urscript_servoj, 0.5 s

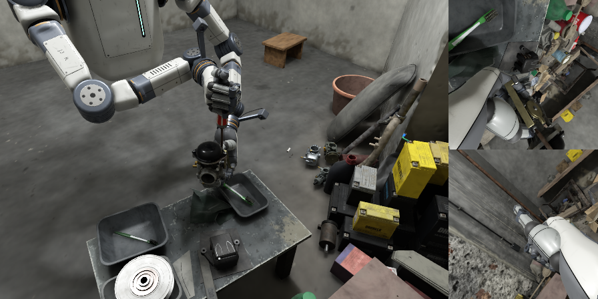R joints 50 -4 -85 94 140 100 -11, 492 118 622, 87 49 -4, 49 -87 2, 0, tips 67 94 80, 22 42 70, 5 41 71, -11 37 69, -29 45 73. L joints 0 39 -37 98 80 -12 116, 442 67 402, 59 -77 23, -30 5 95, 50, tips 12 -14 124, 23 -70 125, 5 -87 125, -17 -85 121, -26 -73 108. Torso joints 157. Camera 901 -217 916, -64 42 -64, 56 83 -2
servoj([0.8754, -0.0696, -1.4799, 1.6342, 2.4473, 1.7488, -0.1912]) # right
rq_move(255) # right
set_thumb([0.067, 0.094, 0.080]) # right
set_index([0.022, 0.042, 0.070]) # right
set_middle([0.005, 0.041, 0.071]) # right
set_ring([-0.011, 0.037, 0.069]) # right
set_little([-0.029, 0.045, 0.073]) # right
servoj([0.0053, 0.6871, -0.6532, 1.7132, 1.4038, -0.2083, 2.0178]) # left
rq_move(123) # left
set_thumb([0.012, -0.014, 0.124]) # left
set_index([0.023, -0.070, 0.125]) # left
set_middle([0.005, -0.087, 0.125]) # left
set_ring([-0.017, -0.085, 0.121]) # left
set_little([-0.026, -0.073, 0.108]) # left
set_torso([0.157])

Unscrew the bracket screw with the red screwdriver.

servoj([0.8878, 0.2239, -1.4883, 1.9173, 2.5584, 1.2760, -0.1943]) # right
set_thumb([0.064, 0.096, 0.080]) # right
set_index([0.022, 0.043, 0.067]) # right
set_middle([0.005, 0.042, 0.067]) # right
set_ring([-0.011, 0.038, 0.065]) # right
set_little([-0.029, 0.044, 0.073]) # right
servoj([0.0277, 0.6026, -0.4679, 1.5749, 1.7581, -0.6152, 1.5319]) # left
rq_move(162) # left
set_thumb([0.016, -0.040, 0.120]) # left
set_index([0.020, -0.055, 0.121]) # left
set_middle([0.005, -0.070, 0.122]) # left
set_ring([-0.009, -0.077, 0.120]) # left
set_little([-0.034, -0.072, 0.109]) # left
